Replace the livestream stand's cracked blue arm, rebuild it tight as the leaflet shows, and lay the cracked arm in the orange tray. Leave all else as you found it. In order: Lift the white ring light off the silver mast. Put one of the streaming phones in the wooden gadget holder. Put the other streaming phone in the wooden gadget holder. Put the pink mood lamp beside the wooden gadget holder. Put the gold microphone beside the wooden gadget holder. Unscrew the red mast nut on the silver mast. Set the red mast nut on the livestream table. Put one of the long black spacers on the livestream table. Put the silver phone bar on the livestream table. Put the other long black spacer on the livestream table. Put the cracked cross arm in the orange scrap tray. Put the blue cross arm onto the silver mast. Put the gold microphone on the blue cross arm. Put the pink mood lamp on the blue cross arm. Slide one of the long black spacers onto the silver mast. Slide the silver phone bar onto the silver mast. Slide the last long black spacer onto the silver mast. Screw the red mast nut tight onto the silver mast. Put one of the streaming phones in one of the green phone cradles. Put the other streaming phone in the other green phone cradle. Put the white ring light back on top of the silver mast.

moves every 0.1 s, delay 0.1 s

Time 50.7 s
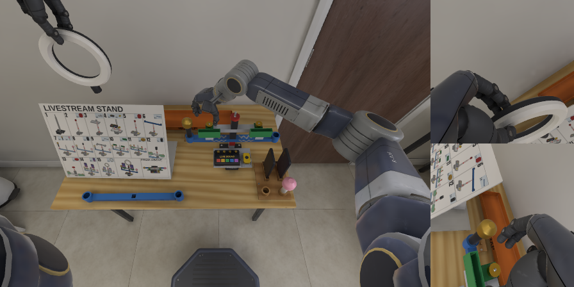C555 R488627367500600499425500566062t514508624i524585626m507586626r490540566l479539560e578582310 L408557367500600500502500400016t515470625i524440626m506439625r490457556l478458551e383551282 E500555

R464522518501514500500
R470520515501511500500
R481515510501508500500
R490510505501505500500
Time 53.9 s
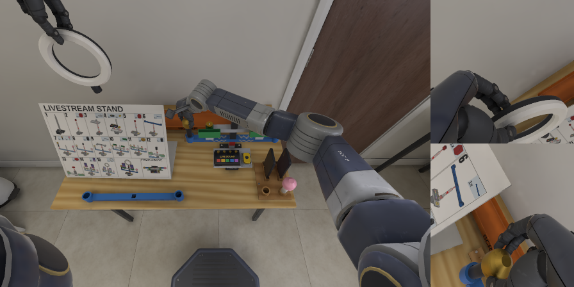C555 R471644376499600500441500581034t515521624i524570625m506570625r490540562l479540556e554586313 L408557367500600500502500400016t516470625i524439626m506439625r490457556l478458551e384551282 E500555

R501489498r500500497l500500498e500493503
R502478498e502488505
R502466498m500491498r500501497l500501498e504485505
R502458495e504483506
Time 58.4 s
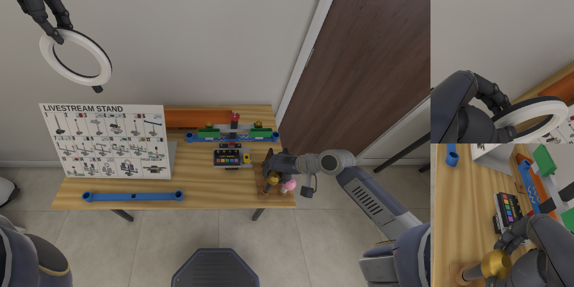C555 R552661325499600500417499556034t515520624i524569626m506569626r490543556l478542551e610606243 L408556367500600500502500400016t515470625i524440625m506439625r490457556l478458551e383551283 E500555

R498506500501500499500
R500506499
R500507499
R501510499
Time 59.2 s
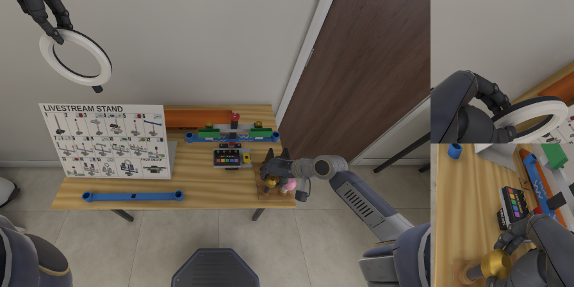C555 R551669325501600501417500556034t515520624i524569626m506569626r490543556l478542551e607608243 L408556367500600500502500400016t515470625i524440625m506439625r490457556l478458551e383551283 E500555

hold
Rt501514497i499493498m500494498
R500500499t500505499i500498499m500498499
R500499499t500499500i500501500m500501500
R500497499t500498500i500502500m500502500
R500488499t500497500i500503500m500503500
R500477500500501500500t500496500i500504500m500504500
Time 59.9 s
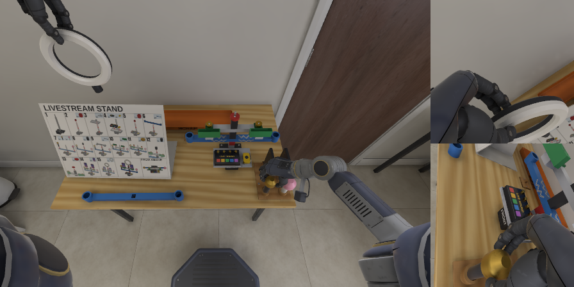C555 R551669325501600501417500556038t515518624i524571625m506571626r490543556l478542551e607608243 L408556367500600500502500400016t515470625i524440625m506439625r490457556l478458551e383551283 E500555

R497468505500506500500t500491500i500511500m500511500r500499502l501498502
R492463512500512500500t500495500r500498506l500499503
R486466521500519500500r500499504l501498506
R481472527500524500500r500499503l500499503
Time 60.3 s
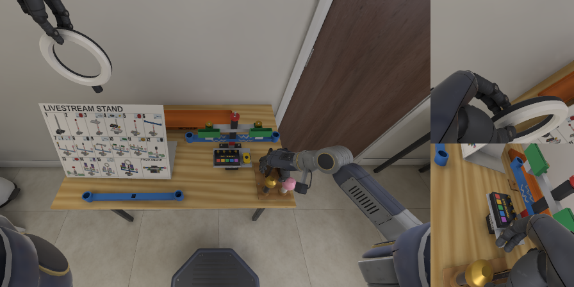C555 R549656328501600501423500564054t515511624i524580625m506581626r490541559l478541553e609607246 L408556367500600500502500400016t515470625i524440625m506439625r490457556l478458551e383551283 E500555

R480475530500527500500r500500502l501498503
R480475530501528500500l500499503
R480474530501528500500r500500502e480505543
R481475529501528500500r500500502e480499548
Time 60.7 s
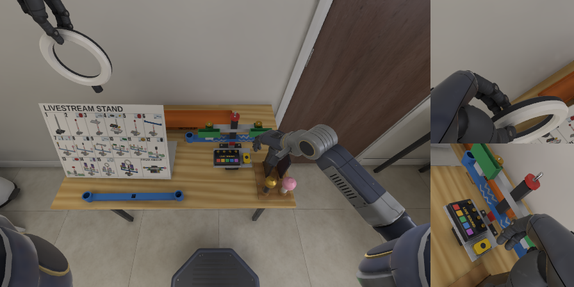C555 R541645341501600500453500588056t515511624i524582625m506583626r490541562l479539557e602611259 L408556367500600500502500400016t515470625i524440625m506439625r490457556l478458551e383551283 E500555

R481475529501528500500r500500502e477494551
R481476530500527500500r500500502e474489553
R481479530500527500500e470485552
R480483529501528500500e467484547
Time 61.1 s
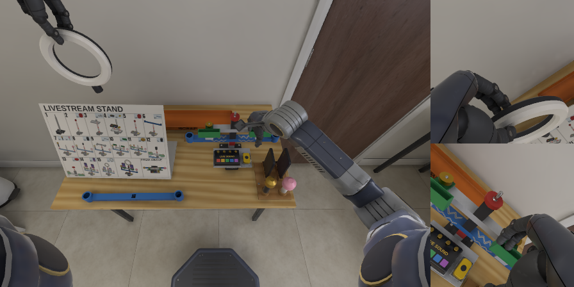C555 R533634354501600499493501600056t515511624i524582625m506583626r490541565l478539559e592609281 L408557367500600500502500400016t515470625i524440625m506439625r490457556l478458551e383551283 E500555

R480488529501528500500e463483542
R480494529501527500500e460483536
R481501528501526500500e459485530
R483506526501524500500e460486524
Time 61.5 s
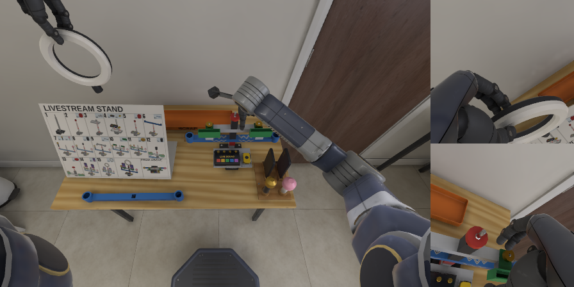C555 R524629368500600499534501594056t515511624i524582625m506583626r490541565l478539559e576602299 L408557367500600500502500400016t515470625i524440625m506439625r490457556l478458551e383551282 E500555

R488506519501518500500
R493504511501512500500
R498502504
hold
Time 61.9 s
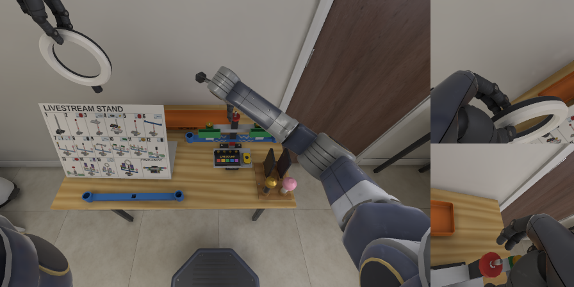C555 R518632376500600499560501580056t515511624i524582625m506583626r490541565l478539559e563597307 L408557367500600500502500400016t515470625i524440625m506439625r490457556l478458551e384551282 E500555

hold
hold
hold
hold
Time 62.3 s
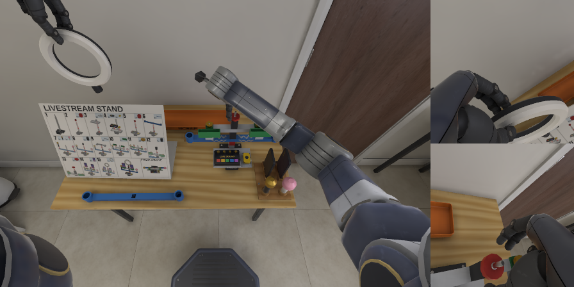C555 R517632377500600500560500580056t515511624i524582625m506583626r490541565l478539559e562597307 L408556367500600500502500400016t515470625i524440625m506439625r490457556l478458551e383551282 E500555

R501505499t500505500i500495500m500495500
R502510498501501501500
R502511498t500505500i500495500m500495500
R502510499t500504500i500495500m500494500
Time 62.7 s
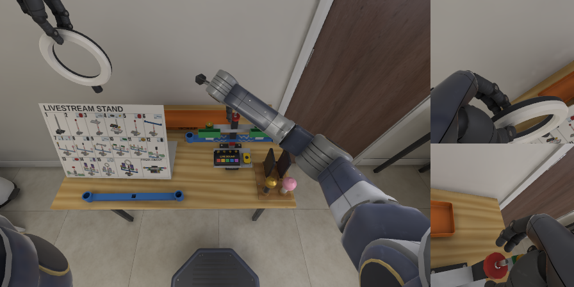C555 R518635377500600500561500579048t515515624i524578625m506578626r490541565l478539559e562598306 L408557367500600500502500400016t515470625i524440625m506439625r490457556l478458551e383551282 E500555

Rt500504500i500495500m500494500
R501501498t500504500i500495500m500494500
Rt500504500i500495500m500494500
Rt500504500i500495500m500494500
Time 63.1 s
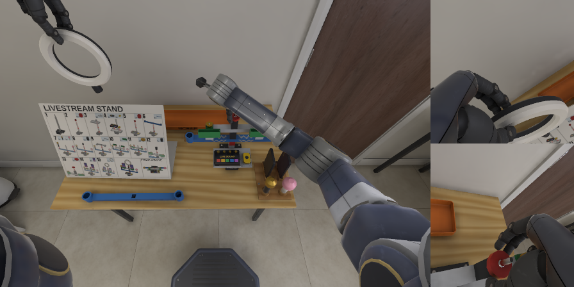C555 R518637377499600500561500579037t515519624i524572625m506571626r490541565l478539559e562599306 L408557367500600500502500400016t515470625i524440625m506439625r490457556l478458551e383551282 E500555

R502499499t500505500i500495500m500494500
Rt500499500i500495500m500500499
Ri500495500m500500499
Rt501511498i499496499m500493498
Rt502528493i498490497m500486496r500500498l501501498
Rt503534489i498486495m499484494r500500497
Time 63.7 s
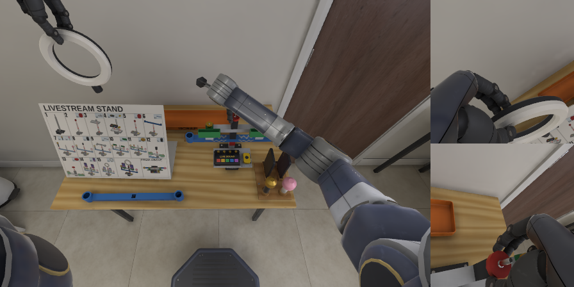C555 R518637377499600501561500579032t515520625i524566626m506568625r490541565l478539559e562599305 L408557367500600500502500400016t515470625i524440625m506439625r490457556l478458551e383551282 E500555

Ri498486495l501501497
Rt504533489i498484495m499483493r500500497
R501499499500488500500t504534488m500482493r500500497l500500498
R501500499500467500500t504535487i497483494l500500498e529504490 Lt506471489i497518493m500511495
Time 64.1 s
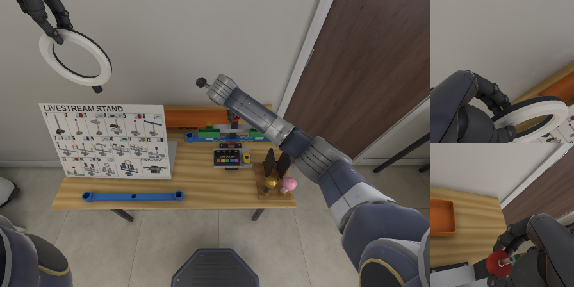C555 R518637377499600501561500579028t514523624i524566625m505567625r490541562l479540556e562599306 L408556367500600500502500400016t515470625i524440625m506439625r490457556l478458551e383551282 E500555

R501500499500452500500t504536487r500500497l500500498
R501500499500447500500t504538485i497482494m500481492l500501498
R501500499500449500500t504542482i497480492m499479490r500501497l500501498e532499487
R501501498500452500500t504543481i497479492l500501498
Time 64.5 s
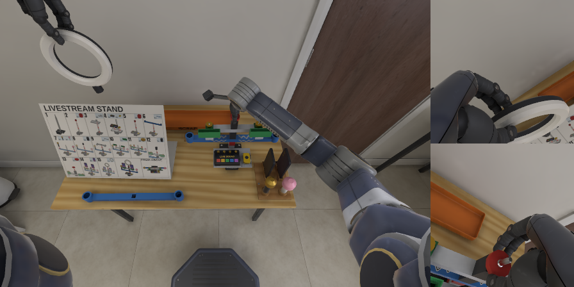C555 R518637377500600500502500600028t516523625i524566625m506566625r490541559l479540553e576602300 L408557367500600500502500400016t517471625i526440625m507439625r490457556l478458551e383551283 E500555

R501501499499453501500
R502500499499455501500i497478492r499501499l500501499
R502500499500456501500e503485509
R502501499500456500500
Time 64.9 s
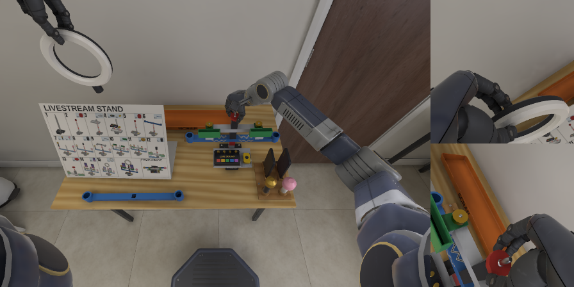C555 R518637377500600500436500577027t516524624i524566625m504565625r490542557l478541551e584598299 L408557367500600500502500400016t517471625i526440625m507439625r490457556l478458551e383551283 E500555

R502501499500456500500
R502500499499457500500
R502500500499459500500t501542481i496477491r500501499
R502500499500461500500
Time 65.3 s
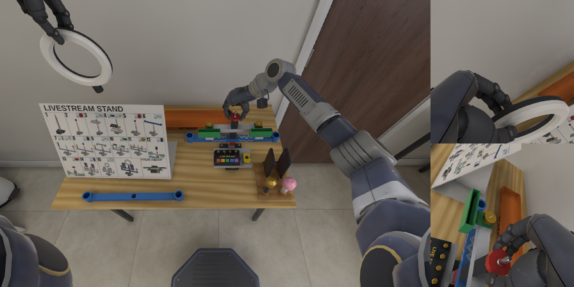C555 R518637377500600501403500522026t518524624i525567626m504565625r490542556l478542551e579591306 L408557367500600500502500400016t517471625i526440625m507439625r490457556l478458551e383551283 E500555

R501500497500471500500
R501499496t499539483i495473490
R501499495500496500500
hold
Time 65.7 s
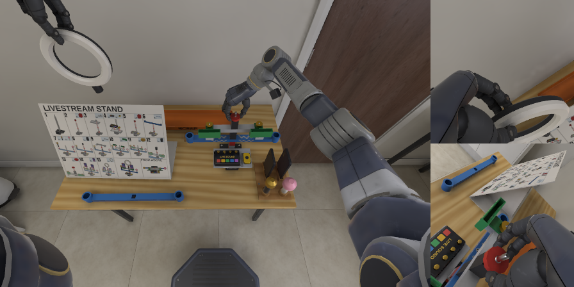C555 R518637377499600500401499483024t519526624i526569626m503561624r490543556l478542551e568583312 L408557367500600500502500400016t517471625i526440625m507439625r490457556l478458551e384551282 E500555

hold
Rt499537484i495473490
R501499493499499502500t498519495i497487497m501492497
R501498491498499505500t500499500i500501500m500501500
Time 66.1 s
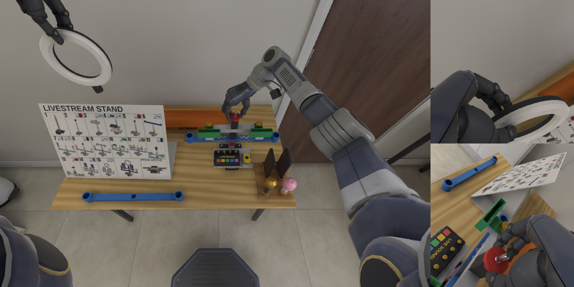C555 R518637377499600501402499482024t519526624i526569626m503561624r490543556l478542551e567583312 L408557367500600500502500400016t517471625i526440625m507439625r490457556l478458551e383551282 E500555

R501498489498499507500t500499500i500502500m500502500
R501498489498500508500t502499499i501504500m500502499e506504497
R501498489498500508500t503499499i500504500m500502499
R499498492498500508500t502495500i500508500m501508500r500498502l500499502
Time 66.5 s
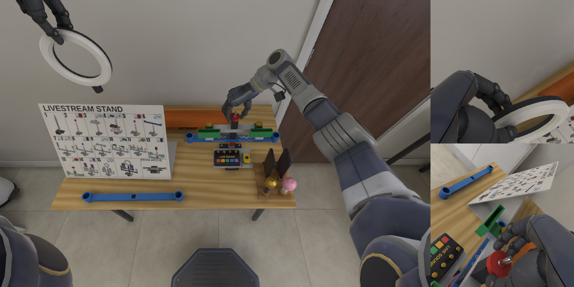C555 R517636375490599499402490482033t516521624i525571626m502566625r490543556l478542551e570586311 L408557367500600500502500400016t517471625i526440625m507439625r490457556l478458551e383551282 E500555

R491499502499502505500t500488500i499512499m501516499r500499504l501498503
R484499513500504502500t498489501i499508500m504515500r500497505l501498506
R482499515500505500500t496494500m503508500r500499506l500499503
R483499511500505500500t494501500i499500500m503501500
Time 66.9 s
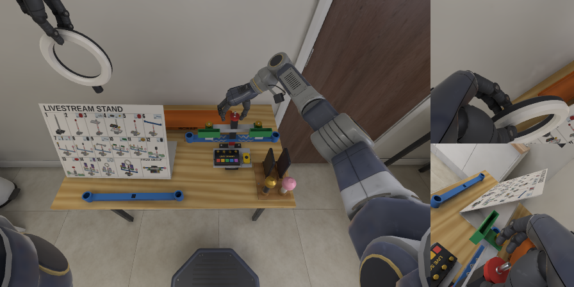C555 R514636377482598498403482485059t520508624i525583625m503581625r490541560l479540554e566585313 L408556367500600500502500400016t517471625i526440625m507439625r490457556l478458551e383551283 E500555

R482498503500505500500t494507500r500501503l500500502
R482498495500505500500t496510500r500500502
R487498486500505500500t501510500r500500502
R493498481500505500500t505510501l501500502
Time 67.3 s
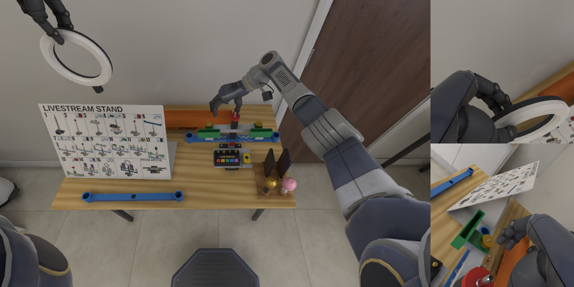C555 R507636379483598499402483492062t509505624i524582625m506583625r490541565l478540557e563585312 L408557367500600500502500400016t517471625i526440625m507439625r490457556l478458551e383551282 E500555

R502499479500505501500t511508501
R512501481500506500500t515502502
R519502489499507500500t515494502e520509489
R523503499499507500500t511487502
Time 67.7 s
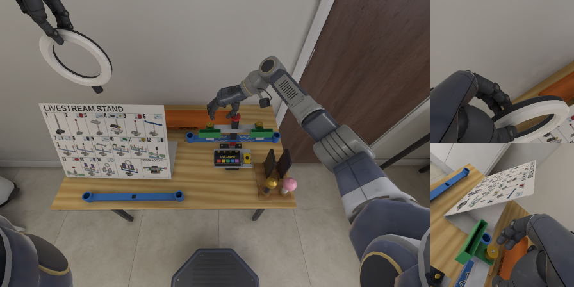C555 R506635373482598501402482498042t511525623i524582625m506583625r490540566l479540559e573592307 L408557367500600500502500400016t517471625i526440625m507439625r490457556l478458551e384551282 E500555

R521503508500506500500t505484501
R515503515500506500500t498483501
R506502517500505500500t494486500
R499499517500505500500t493491500
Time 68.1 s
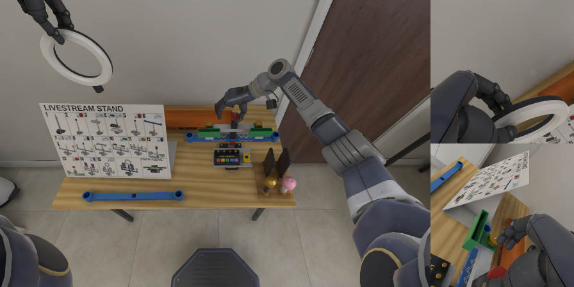C555 R512636376482598501402482507055t528512624i524582625m506583625r490540566l479540559e576593307 L408556367500600500502500400016t517471625i526440625m507439625r490457556l478458551e383551283 E500555

R492498513501505500500t491498500
R486497509501505500500t490504500
R483497502501505500500t489509500 Lt505470488i494519492
R482497494500505501500t493512500
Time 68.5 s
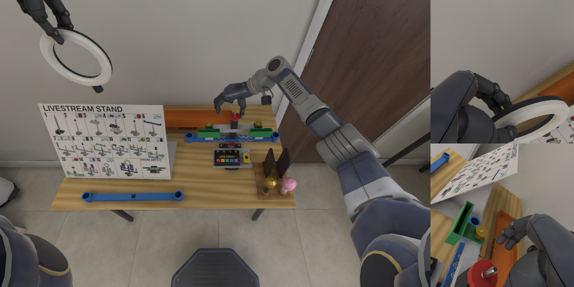C555 R510636382483598503403483514068t517499624i524582625m506583625r490540566l479540559e572591308 L408556367500600500502500400016t517471625i526440625m507439625r490457556l478458551e383551282 E500555

R486498486500505501500t500513500
R493499481500505500500t507513500
R501499478500505500500t513511501e518510487
R510499479499506500500t518505502
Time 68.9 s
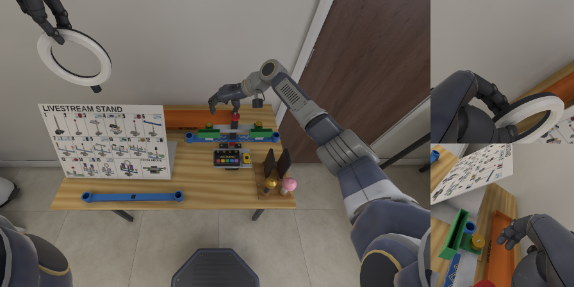C555 R506635379483598505404482520055t498512621i524582625m506583625r490540566l479540559e574594304 L408557367500600500502500400016t518470625i522439626m507440625r490457556l478458551e383551281 E500555

R518502486498507500500t519495503
R523504495499507500500t519486504 Lt502471489i498519493m499508496
R522504507500507501500t512480503
R517505515500507501500t503477502
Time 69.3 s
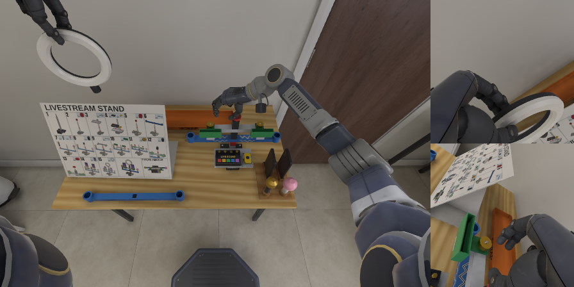C555 R510634376484599505405483527038t521529622i524583625m506583625r490540566l479540559e582596302 L408556367500600500502500400016t518470625i522439626m506440625r490457556l478458551e384551283 E500555

R509504519500506500500t498479501
R500501519501505500500t494487500
R492499515501505500500t491496500
R486497508501505500500t490503501
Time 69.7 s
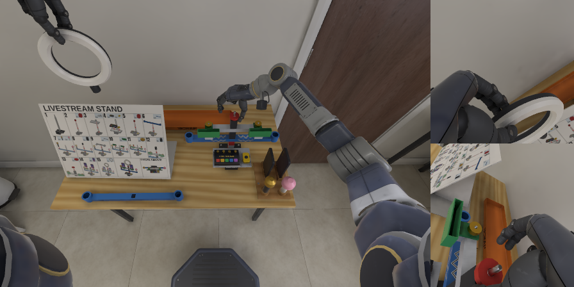C555 R513636382484598506408483535067t530500623i524583625m506583625r490540566l479540559e578595303 L408557367500600500502500400016t517470625i522439626m506440625r490457556l478458551e383551283 E500555

R481497500501505501500t491508501 Lt501471489i499519492m500509496
R479497492501505501500t491513500
R484498484500505501500t498516500
R490498479500506501500t507516501e512507490
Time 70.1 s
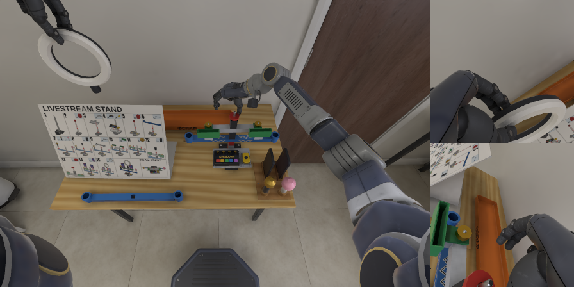C555 R508635384485598508411483542069t506499623i524583625m506583625r490540566l479540559e576595303 L408556367500600500502500400016t516470625i524439626m506439625r490457556l478458551e382551282 E500555

R498498478500506501500t516514502
R504498479499506501500t522512503
R507498484498506501500t529509503
R506497491499507501500t533508503
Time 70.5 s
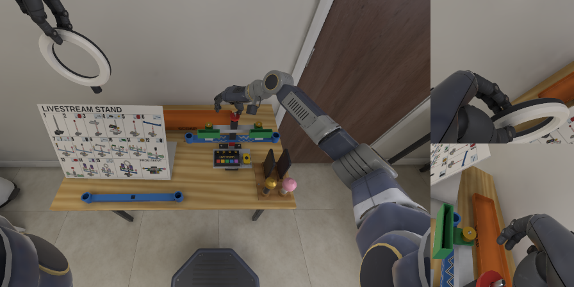C556 R510636379485598510414482547056t493511621i524583625m506583625r490540566l479540559e582598297 L408557366500600500502500400016t514470625i525440625m507438625r490457556l478458551e382551280 E500555

R504498499499507500500t532510502 Lt505471489i496517493m499511495
R501499508499506500500t526513500
R498499515500506500500t514514498
R494499517501506501500t507515498
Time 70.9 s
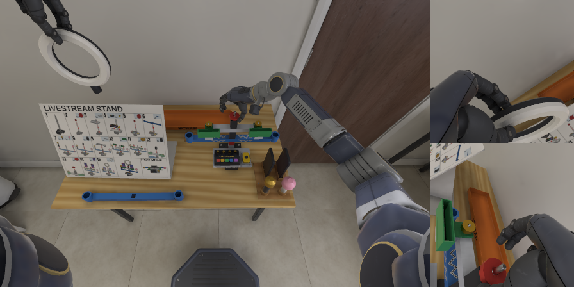C555 R515635381486599510418483555060t526508624i524583625m506583625r490540566l479540559e584599299 L408556367500600500502500400016t515470625i524440626m507438625r490457556l478458551e382551283 E500555

R487498515501506501500t501518499
R482497512501506501500t497523500
R477497504501506501500t493529500
R475497498502506502500t491535500
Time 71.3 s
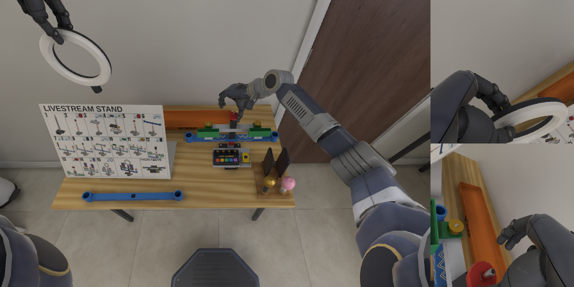C555 R512635386487599509422484561073t537494622i524583625m506583625r490540566l479540559e580597302 L408556368500600500502500400016t515470625i524440626m506439625r490457556l478458551e382551284 E500555

R481498494503506502500t488538499e503504496
R496500490501506500500t485527497
R508499485500506500500t486497501
R517497486501505501500t489484503
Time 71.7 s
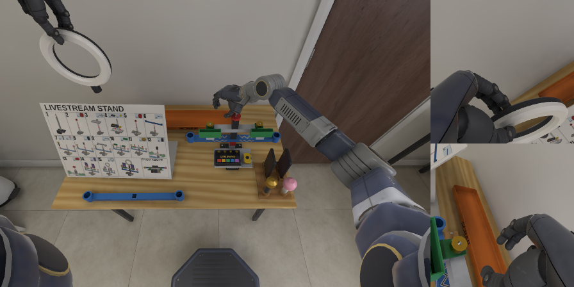C555 R508635382487599511427483567037t526530621i524583625m506583625r490540566l479540559e583598299 L408557368500600500502500400016t515470625i524440626m506439625r490457556l478458551e385551282 E500555

R519497493501505501500t493482503 Lt506471489
R520501501500505499500t493480502
R519502511500505499500t488479501
R517503518500505499500t485482500
